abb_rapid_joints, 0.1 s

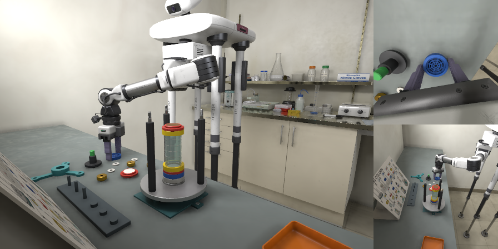R joints -62 97 104 126 92 74 1, 629 10 16, 1 0 -100, -90 -44 -1, 57. Torso joints 676. Base. Camera 1077 737 302, -76 -61 -20, -63 78 0
MoveAbsJ [-62.5,97.4,103.5,125.5,92.1,74.4,1.2], vmax, fine, tool0;
g_MoveTo 57.1;
Set_torso [676.4];
Set_base [0.0,0.0,0.0];

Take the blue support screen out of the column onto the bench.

g_MoveTo 65.3;
